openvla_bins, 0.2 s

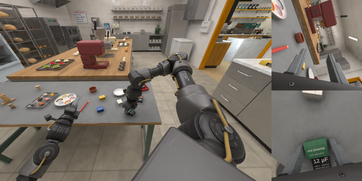R -51 148 685, -20 69 70, 63 -46 63, 55. L -383 75 599, -12 -59 80, 50 -73 -46, 46. Camera 1391, 0 -81 -59

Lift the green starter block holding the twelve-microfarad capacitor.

128 128 128 128 128 128 52 128 128 128 128 128 128 106
